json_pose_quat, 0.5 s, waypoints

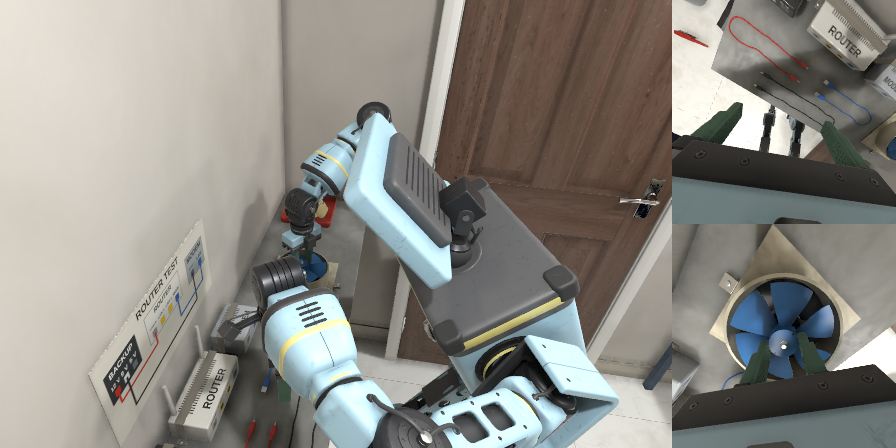R 358 -420 79, -1 0 -100, -84 -54 1, 39. L 468 86 264, 0 0 -100, 0 -100 0, 110. Base. Camera 504 604 946, -19 -80 -57, -98 20 5
{"right": {"position": [0.358, -0.420, 0.079], "rotation": [0.004, 0.877, -0.480, -0.004], "gripper": 0.039}, "left": {"position": [0.468, 0.086, 0.264], "rotation": [0.000, 1.000, 0.000, 0.000], "gripper": 0.110}, "base": [0.000, 0.000, 0.000]}

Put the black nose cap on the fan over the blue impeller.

{"right": {"position": [0.358, -0.420, 0.083], "rotation": [0.004, 0.878, -0.478, -0.004], "gripper": 0.056}}
